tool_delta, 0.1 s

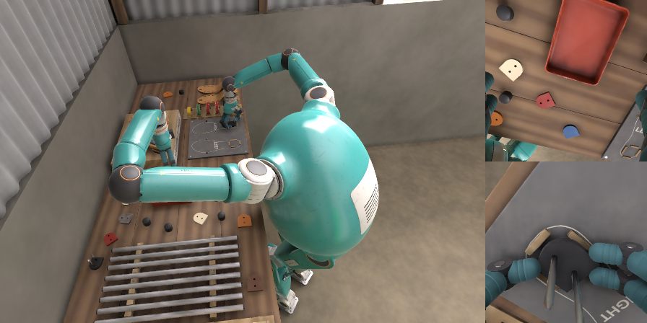R -97 941 1214, -2 100 -3, -62 -4 -78, 40, tips 0 -30 129, 12 27 131, -12 27 131. L -299 738 749, 1 100 0, -34 0 94, 126, tips 0 75 145, 12 -74 147, -12 -74 147. Base. Camera 956, -3 71 71, 100 4 0

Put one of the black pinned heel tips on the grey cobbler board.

R500500498500500500505t500497500i500504500m500504500 B500500500
